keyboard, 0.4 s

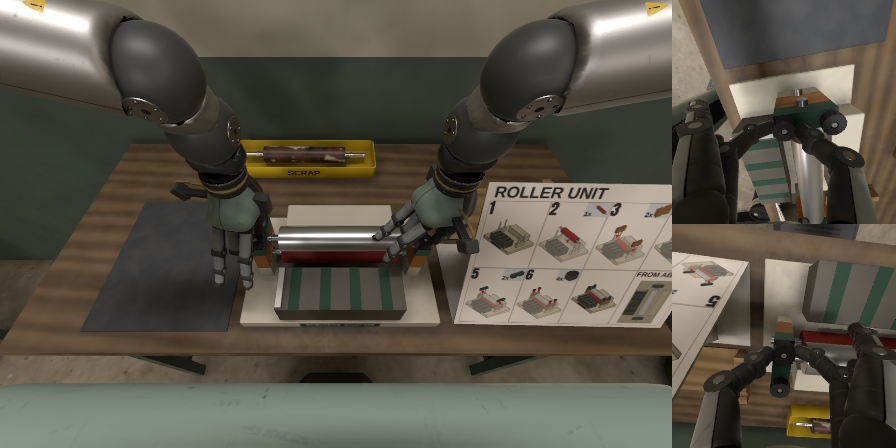R 163 425 262, 0 100 -1, -99 0 -17, 20, tips 0 -20 144, 23 78 145, 0 18 146, -23 84 143. L -148 424 262, 0 100 0, 23 0 97, 20, tips 0 20 144, 23 -88 141, 0 -18 146, -23 -80 144. Base. Head 0 55. Camera 558, 0 82 57, 100 0 0

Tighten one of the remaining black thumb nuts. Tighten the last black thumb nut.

R> e30 x14 L> a1 e30 x16 ring 0 3 1
